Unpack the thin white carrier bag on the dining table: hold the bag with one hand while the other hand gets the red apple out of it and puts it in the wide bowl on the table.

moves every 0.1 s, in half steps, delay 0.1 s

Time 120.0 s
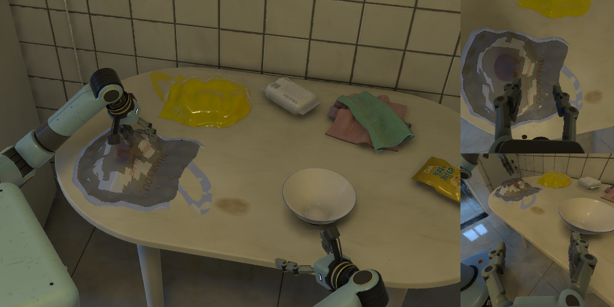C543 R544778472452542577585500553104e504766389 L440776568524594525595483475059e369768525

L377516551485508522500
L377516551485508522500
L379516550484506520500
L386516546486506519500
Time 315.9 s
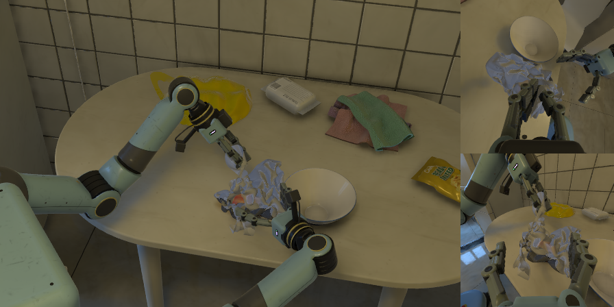C543 R522770503448517583585500553104e490768405 L511762529562576480506470405000e424768504

hold
hold
hold
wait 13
R496516468493500495479
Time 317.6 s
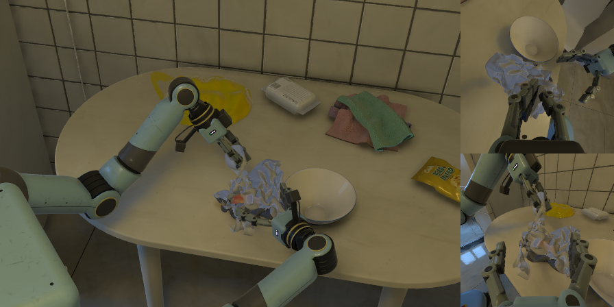C543 R522770503448517583585500553104e490768405 L511762529562576480506470405000e424768504

R491532439488500491462
R488544433485500490500
R482546451489498492463
R476552474494498497500 L498500501
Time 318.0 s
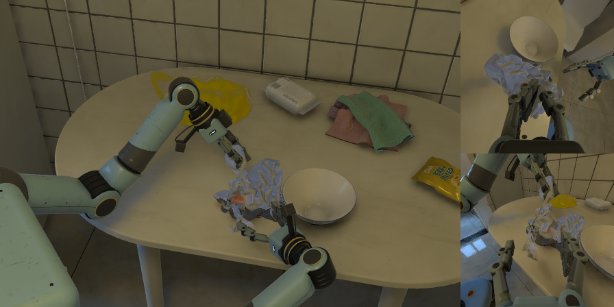C543 R520776493449527582585500553074e487775400 L511762529562576480506470405000e424768504

R471554493497500499486
R468544513
R468532525
R468518536500498500500
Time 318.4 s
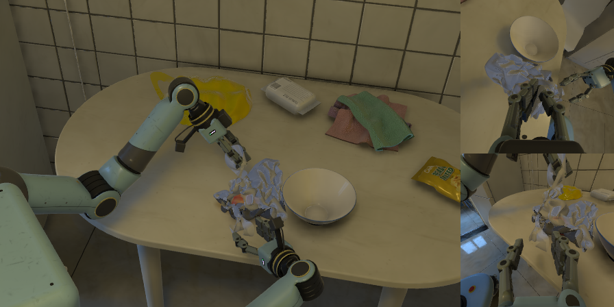C543 R514786493449529581585500553053e481780398 L511762529562576480506470405000e424768504

R469510543500498500497
R469504547
R472504543
R481500527
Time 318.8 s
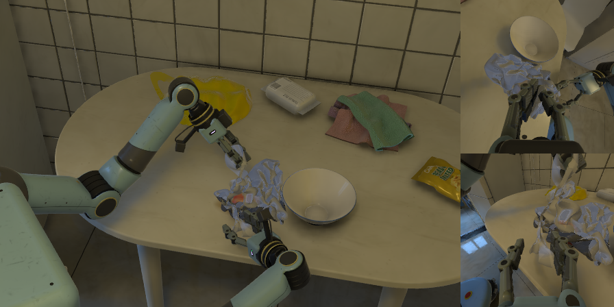C543 R508789502448529581584500554050e478779403 L511762529562576480506470405000e424768504

hold
hold
hold
R500500500
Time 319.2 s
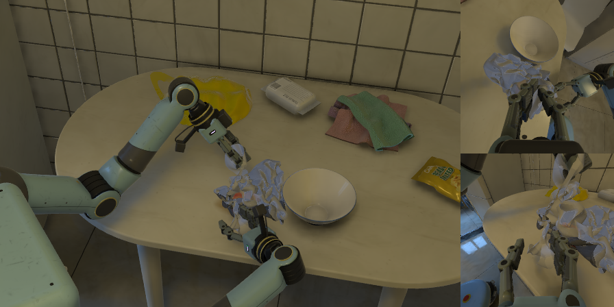C543 R507789504449529581584500554050e476778405 L511762529562576480506470405000e424768504

hold
hold
hold
hold
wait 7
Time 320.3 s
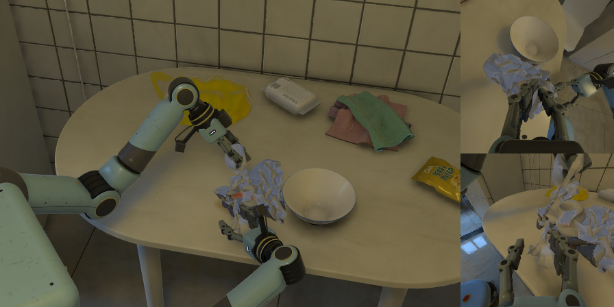C543 R507789504449529581584500554050e476778405 L511762529562576480506470405000e424768504

hold
R500504504500500500492
R499508510500500500484
R500510512
R499508510500502500476
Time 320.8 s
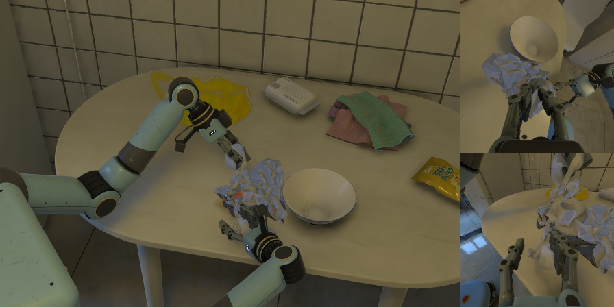C543 R507790505449529581584500554050e477777406 L511762529562576480506470405000e424768504

R498506505
R497504504
hold
hold
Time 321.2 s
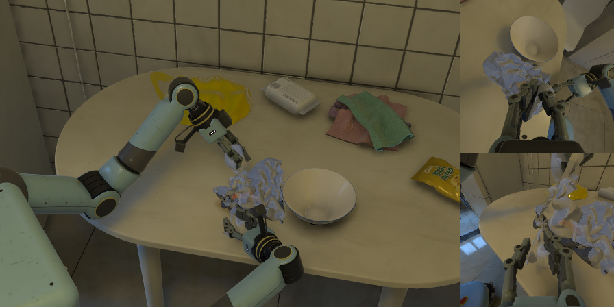C543 R507791507449529581585500553026e477777406 L511762529562576480506470405000e424768504

R500498500499500498490
hold
hold
hold
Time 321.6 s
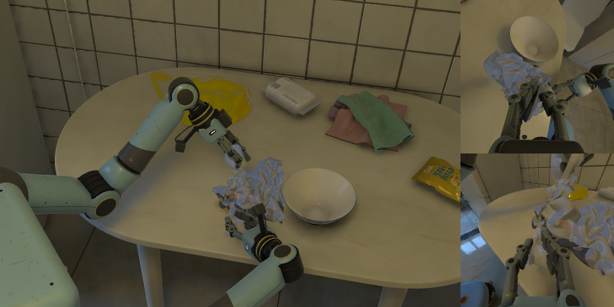C543 R507791507449530581585500553016e477777407 L511762529562576480506470405000e424768504

hold
hold
hold
hold
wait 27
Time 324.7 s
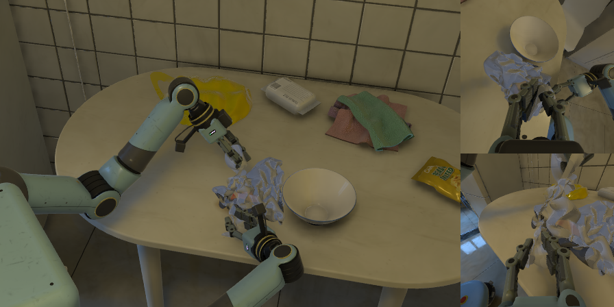C543 R507791507449530581585500553016e477777407 L511762529562576480506470405000e424768504

hold
hold
hold
hold
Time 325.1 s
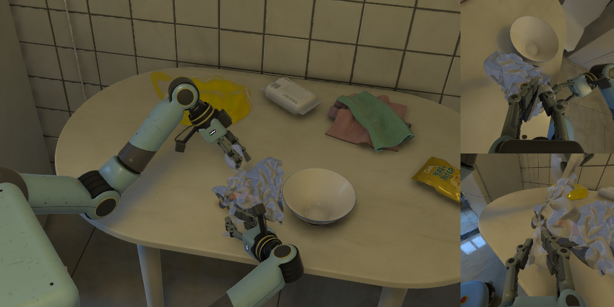C543 R507791507449530581585500553016e477777407 L511762529562576480506470405000e424768504

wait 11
R500500500500500500492
L498500501
R499500498500500500492 L497500504
R499498498 L492502507500502500500
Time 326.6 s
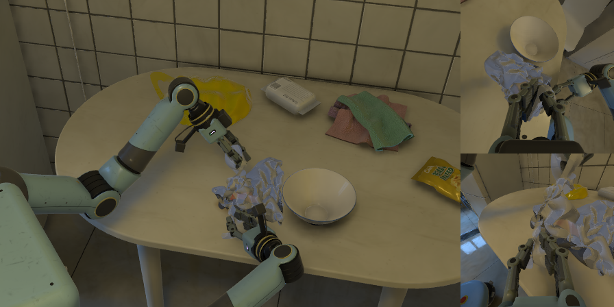C543 R507792507449530581585500553006e477777407 L511763530562576480506470405000e424768504

R501498497500500500495 L489502509
R508496489 L487504510500506500500
R516494475 L485506513500508500500
R521492468 L481506515500508500500
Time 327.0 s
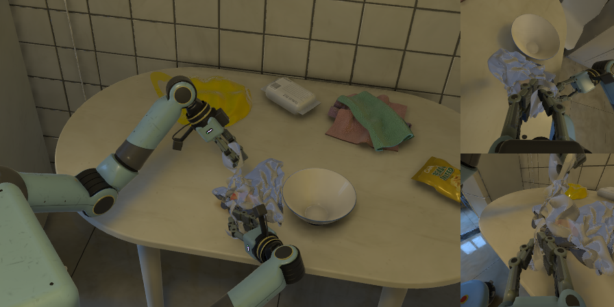C543 R508791505450530581585500553001e477777406 L509763532561576478503470405000e422768505

R522490465 L479508516500508500500
R523490467 L478508519500508500500
R523490467 L478508519500508500500
R513492479 L485504511
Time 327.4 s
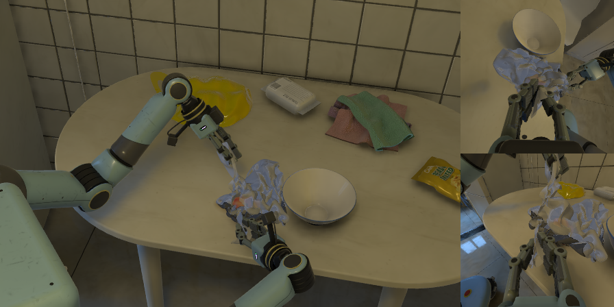C543 R512790498450530581585500553001e479779402 L505765535560576474497470405000e419767509

hold
hold
R500500500
hold
hold
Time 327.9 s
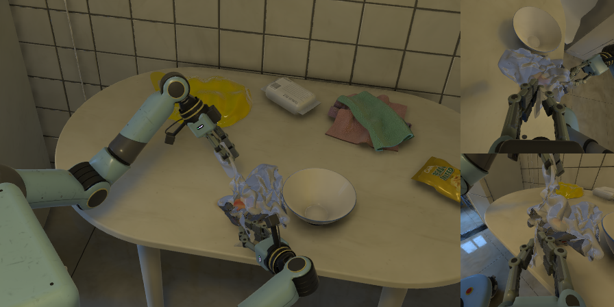C543 R514789496449530581585500553001e480779400 L503766536560576474496470405000e417767510

hold
hold
hold
hold
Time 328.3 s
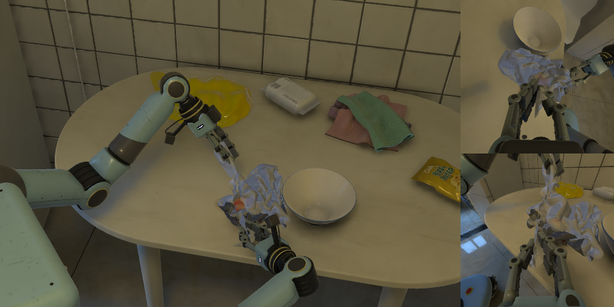C543 R514789496449530581585500553001e481779400 L503766536560576474496470405000e417767510

hold
hold
hold
hold
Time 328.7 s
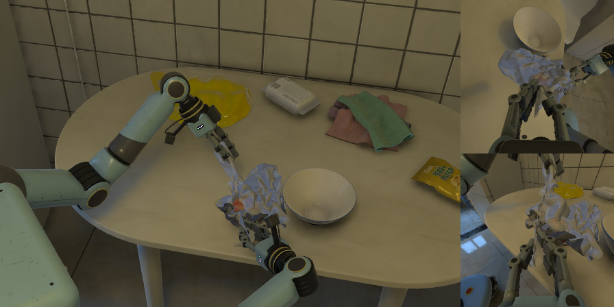C543 R514789496449530581585500553001e481779400 L503766536560576474496470405000e417767510

hold
R503498496 L494500510
R505498493 L490500519
R506498490 L486500524
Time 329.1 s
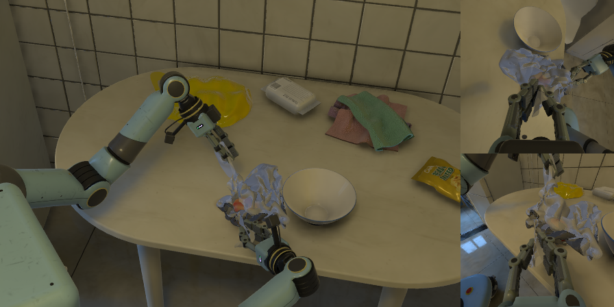C543 R514789496449530581585500553001e481779400 L503766537560576474496470405000e417767511

R505498493 L487500521
L492498514
R501498497
hold
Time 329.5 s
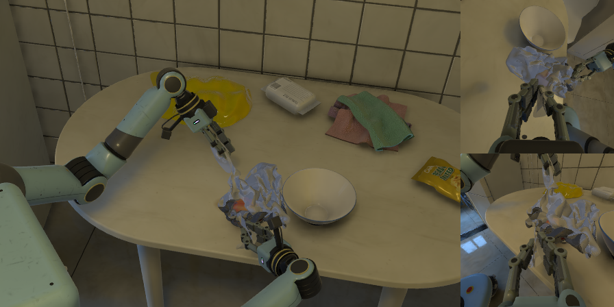C543 R515789495449530581585500553001e481779399 L501766541560576473496470405000e415766514

hold
L499500498
hold
hold
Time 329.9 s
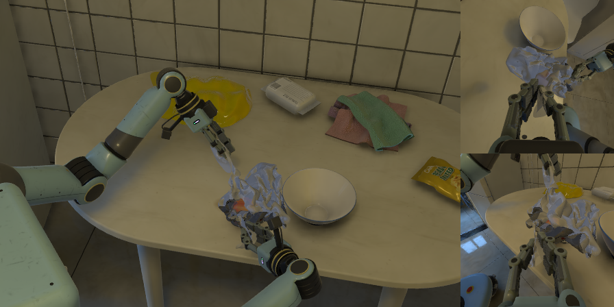C543 R515789495449530581585500553001e481779399 L501766541560576474496470405000e415766514

R503498496 L493498508
R503498494 L489500518
R505498493 L486500524
R505500493 L488500523
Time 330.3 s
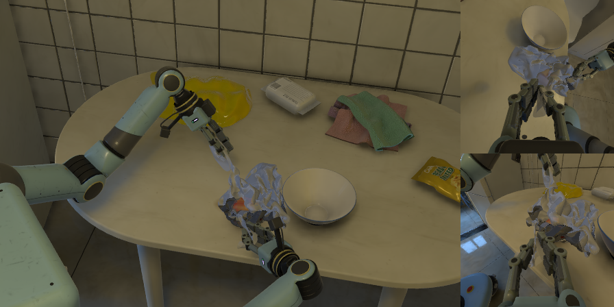C543 R515789494449530581585500553001e482779399 L500766543560576473496470405000e414766515

L492498514
R501498497 L496498505
hold
hold
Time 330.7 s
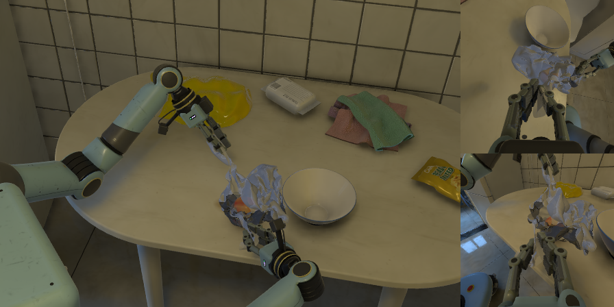C543 R516789493449530581585500553001e482779398 L498766546560576473496470405000e413765516

hold
R503498496 L495500507
R503498494 L489500518
R504498491 L486500524
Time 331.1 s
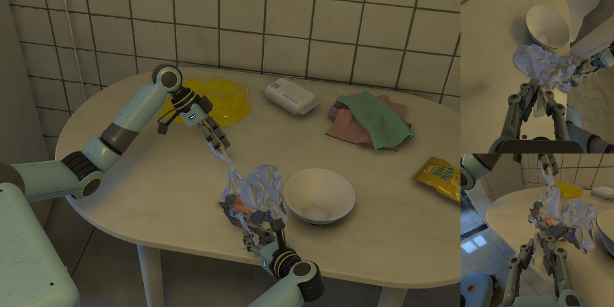C543 R517788493449530581585500553001e482779398 L498766547560576474496470405000e412765517

R504498491 L488500523
L492500514
hold
hold
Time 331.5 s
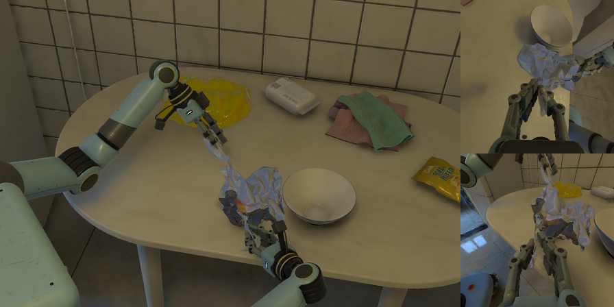C543 R517788492449530581585500553001e483780397 L496766551560576473496470405000e410763519

hold
hold
hold
hold
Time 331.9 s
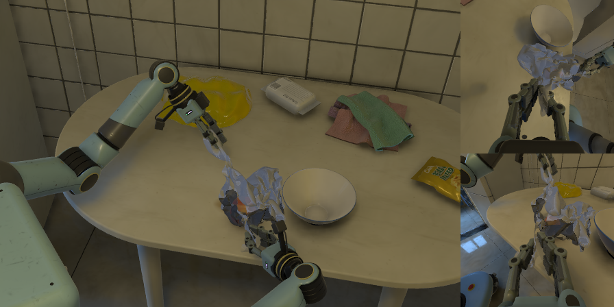C543 R517788492449530581585500553001e483780397 L496766551560576474496470405000e410763519

hold
hold
hold
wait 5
R503498496 L492500511
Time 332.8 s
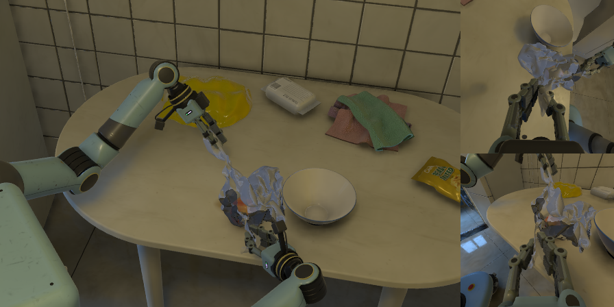C543 R517788492449530581585500553001e483780397 L496766551560576474496470405000e410763519

R505498493 L486502524
R507498492 L483504530
R506498490 L483504528
L489502518
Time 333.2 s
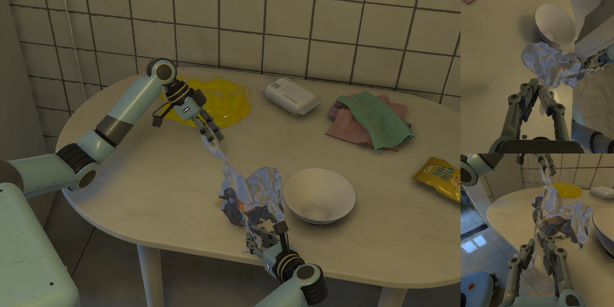C543 R518788491449530581585500553001e483779397 L493767555560576473496469405000e409762521

hold
L497496504
hold
hold
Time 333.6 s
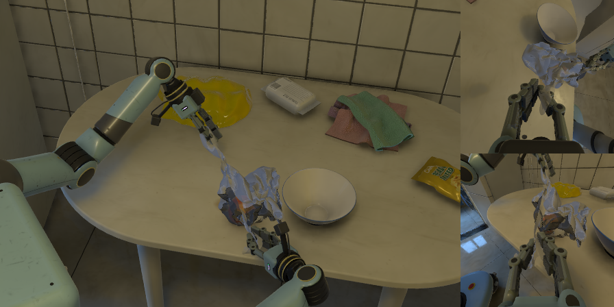C543 R518788490449530581585500553001e484780396 L492768557560576473496469405000e408761522

R503500494 L492500514
R506500490 L486502524
R508500489 L482502533
R507500487 L482500533
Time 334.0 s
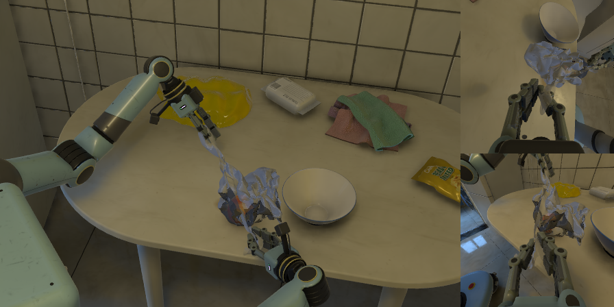C543 R519788490450530581585500553001e484780396 L491769559560576473496469405000e407761523

L486498524
hold
R504500491500498500500
hold
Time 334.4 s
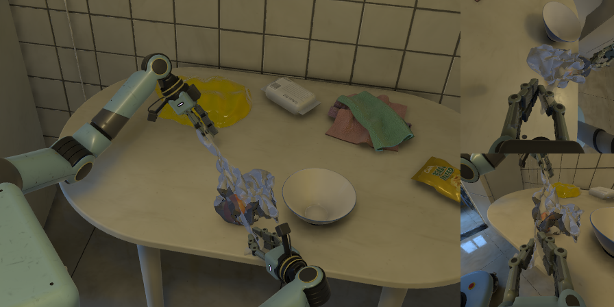C543 R519788490450529581585500553002e484780396 L490769562560575473495469405000e406759524

hold
hold
hold
hold
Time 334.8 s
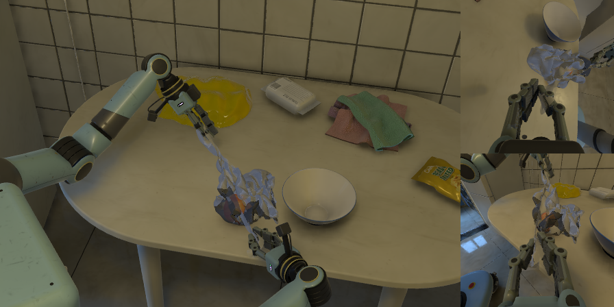C543 R519788489449529581585500553001e485779396 L490769562560575473496469405000e406759524

hold
hold
hold
hold
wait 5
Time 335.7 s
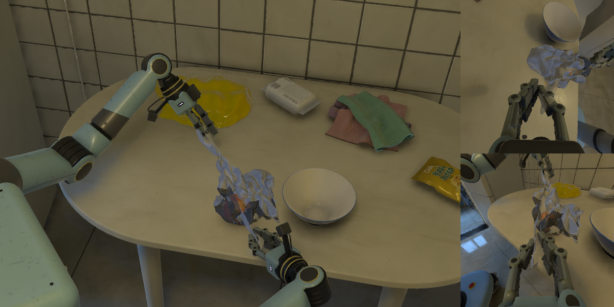C543 R519788489449529581585500553002e485779396 L490769562560575473496469405000e406759524

hold
hold
hold
hold
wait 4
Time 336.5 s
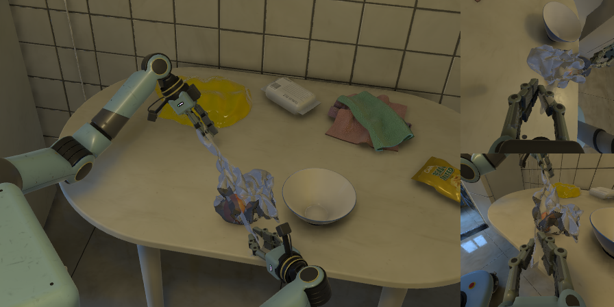C543 R519788489449529581585500553001e485779396 L490769562560575473496469405000e406759524

hold
hold
hold
hold
hold
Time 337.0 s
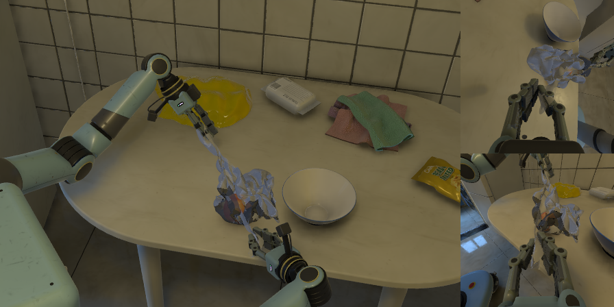C543 R519788489449529581585500553002e485779396 L490769562560575473496469405000e406759524

hold
hold
hold
hold
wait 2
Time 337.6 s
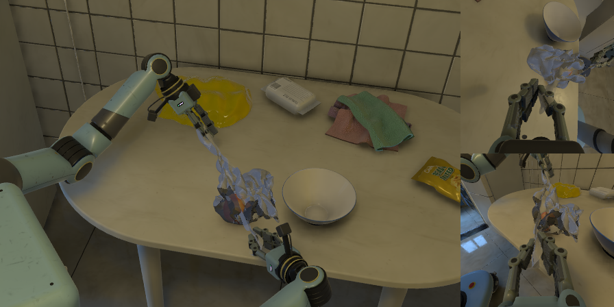C543 R519788489449529581585500553002e485779396 L490769562560576473496469405000e406759524

hold
hold
hold
hold
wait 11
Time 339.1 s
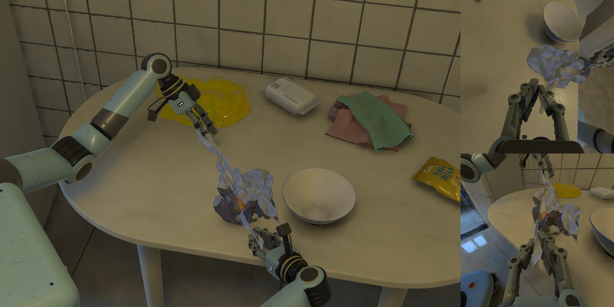C543 R519788489449529581585500553002e485779396 L490769562560576473496469405000e406759524

hold
hold
hold
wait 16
R500508504 L501500506
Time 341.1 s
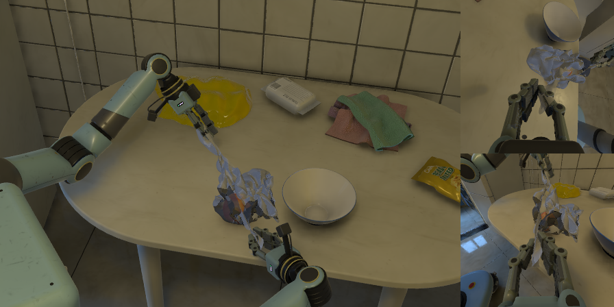C543 R519788489449529581585500553002e485779396 L490769562560576473496469405000e406759524

R500514516 L507502508
R500518525 L509504509
R500518525 L508506507
R499518526 L510506506
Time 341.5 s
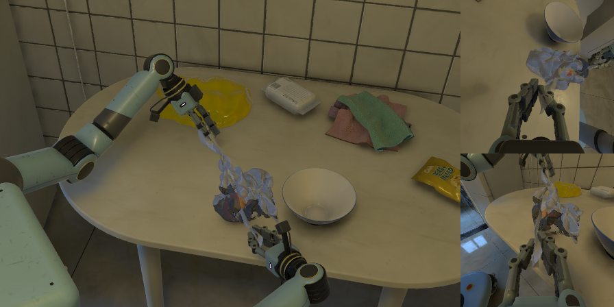C543 R519790494449529581584500554002e485777398 L491770563559576473496469405000e408758524

R499518526 L512506505
R499516531 L513506502
R498514529 L510506501
R496508518 L507504501
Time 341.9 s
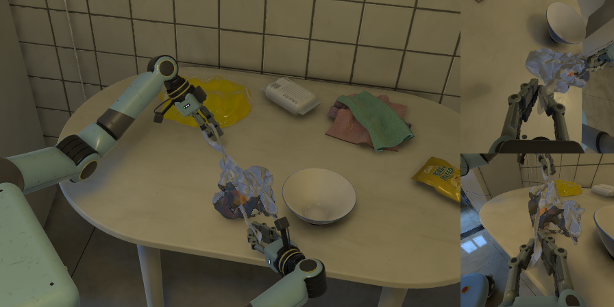C543 R519794500449529581584500554002e487773402 L494772564560576473496470405000e410757523

R498504505
hold
hold
hold
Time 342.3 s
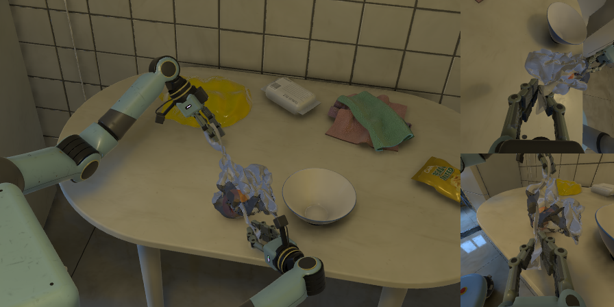C543 R519795501449530581585500553002e487772404 L494772564560576473496470405000e410757523

hold
hold
hold
hold
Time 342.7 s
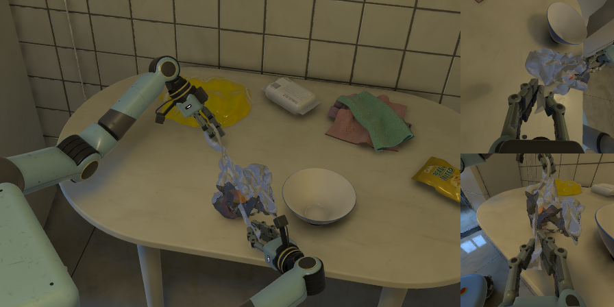C543 R519795501449529581585500553002e487772404 L494772564560576474496470405000e410757523

hold
hold
hold
hold
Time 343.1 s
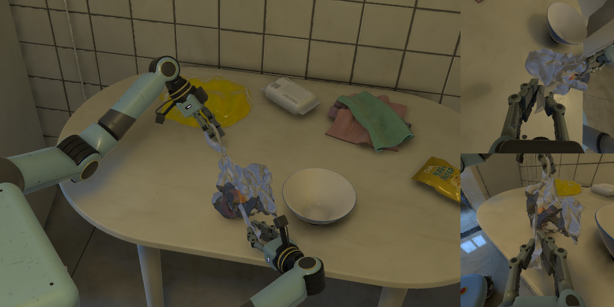C543 R519795501449529581585500553002e487772404 L494772564560576473496470405000e410757523

hold
hold
hold
hold
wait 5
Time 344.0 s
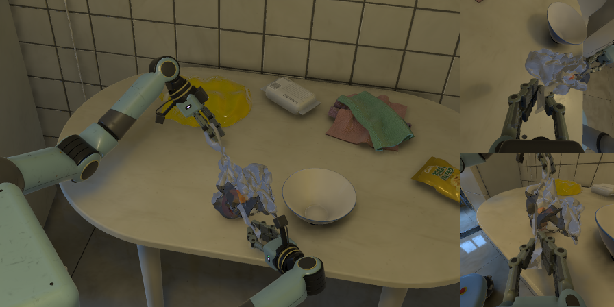C543 R519795501449529581585500553002e487772404 L494772564560576473496470405000e410757523

hold
hold
hold
hold
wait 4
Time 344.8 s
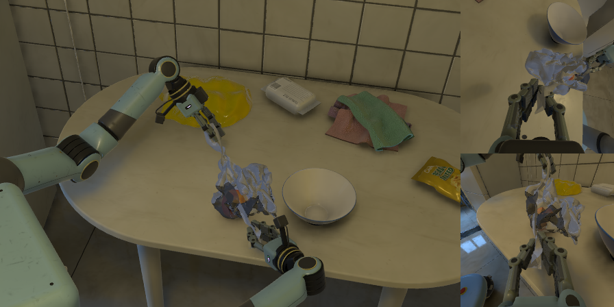C543 R519795501449529581585500553002e487772404 L494772564560576474496470405000e410757523

hold
hold
hold
hold
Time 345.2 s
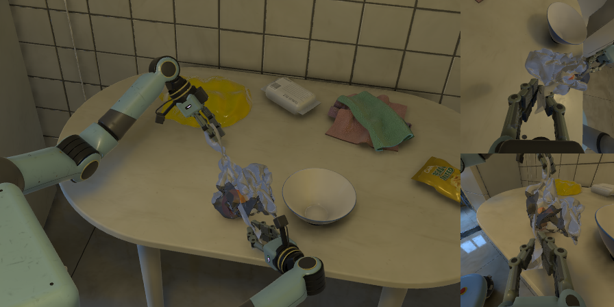C543 R519795501449530581585500553001e487772404 L494772564560576474496470405000e410757523

hold
hold
hold
hold
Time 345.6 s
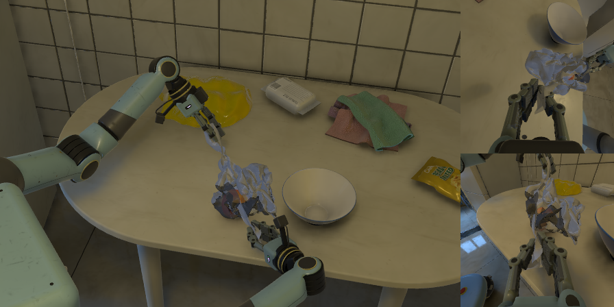C543 R519795501449529581585500553001e487772404 L494772564560576474496470405000e410757523

hold
hold
hold
hold
hold
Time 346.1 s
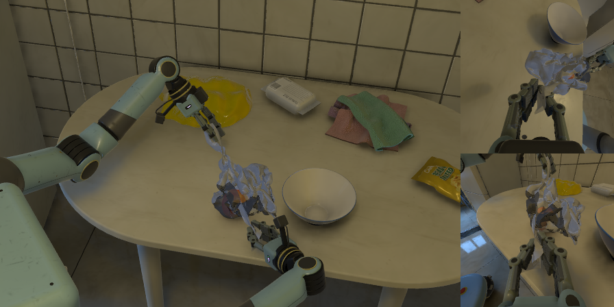C543 R519795501449530581585500553001e487772404 L494772564560576474496470405000e410757523

hold
hold
hold
hold
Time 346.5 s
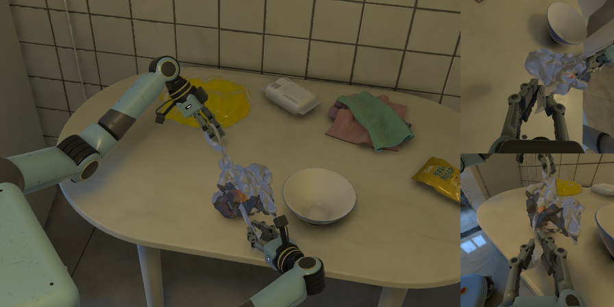C543 R519795501449530581585500553001e487772404 L494772564560576473496470405000e410757523

hold
hold
hold
hold
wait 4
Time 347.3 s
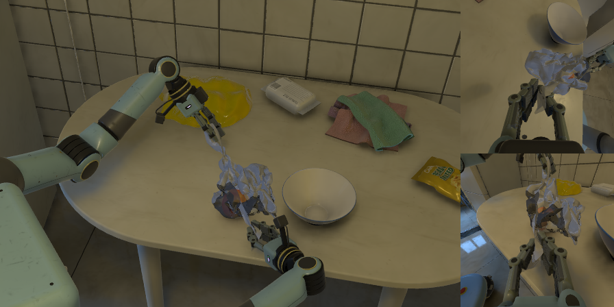C543 R519795501449530581585500553001e487772404 L494772564560576473496470405000e410757523

hold
hold
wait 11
L497500504500502500515
L497502506500502500529
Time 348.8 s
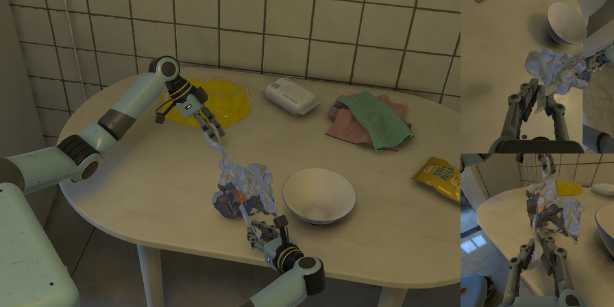C543 R519795501449530581585500553001e487772404 L494772564560576473496470405000e410757523

L498502508500500500500
L498502508500498500540
L497502511
L494500517500500500527
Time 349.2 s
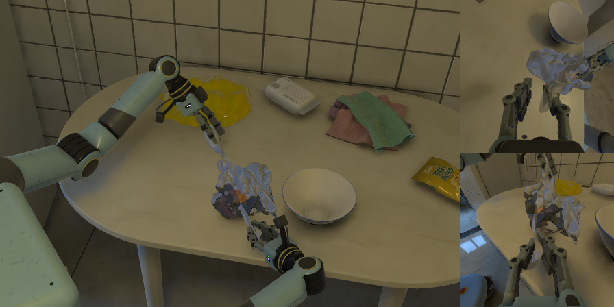C543 R519795501449530581585500553001e487772404 L494773566560576473496470405030e411756524

L490494531
L488488544501500502513
L495486544504496503500
L508490530507490508500
